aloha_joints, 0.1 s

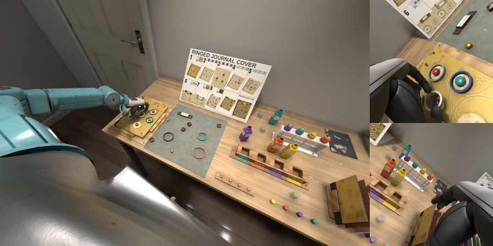R joints 18 53 -3 140 45 -97 39, 400 -304 229, 0 0 -100, 100 0 0, 96, tips 15 -12 123, 21 106 124, 4 106 125. L joints -6 78 -18 89 75 -24 2, 412 527 34, 0 0 -100, -100 5 0, 16, tips 17 -24 107, 18 -67 108, 6 -44 63. Torso joints 349. Base. Head 34 51. Camera 117 43 598, 52 35 -78, 56 -83 0
[-0.104, 1.355, -0.313, 1.558, 1.315, -0.415, 0.031, 0.17, 0.017, -0.024, 0.107, 0.018, -0.067, 0.108, 0.006, -0.044, 0.063, 0.321, 0.927, -0.057, 2.435, 0.793, -1.700, 0.688, 1.00, 0.015, -0.012, 0.123, 0.021, 0.106, 0.124, 0.004, 0.106, 0.125, 0.349, 0.000, 0.000, 0.000, 0.594, 0.889]

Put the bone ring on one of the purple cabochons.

[-0.080, 1.318, -0.327, 1.531, 1.304, -0.421, 0.005, 0.02, 0.018, -0.036, 0.102, 0.019, -0.057, 0.103, 0.006, -0.045, 0.063, 0.321, 0.927, -0.057, 2.435, 0.793, -1.700, 0.688, 1.00, 0.015, -0.012, 0.123, 0.021, 0.106, 0.124, 0.004, 0.106, 0.125, 0.349, 0.000, 0.000, 0.000, 0.594, 0.889]
